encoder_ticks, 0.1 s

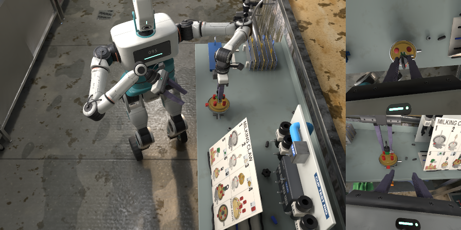R joints 72 29 -58 133 -120 80 40, 408 48 196, 45 62 -64, 81 -59 0, 60. L joints 106 54 -90 107 -77 99 123, 430 249 147, 1 0 -100, 93 -37 1, 29. Torso joints 333. Base. Camera 1321 -347 1327, -58 21 -79, 40 91 -5
2868,2381,1392,3558,684,2954,2507,60,3257,2660,1019,3271,1168,3172,3443,29,333,0,0,2048

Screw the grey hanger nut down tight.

2868,2381,1392,3558,684,2954,2507,60,3238,2657,1043,3269,1160,3186,3146,19,333,0,0,2048
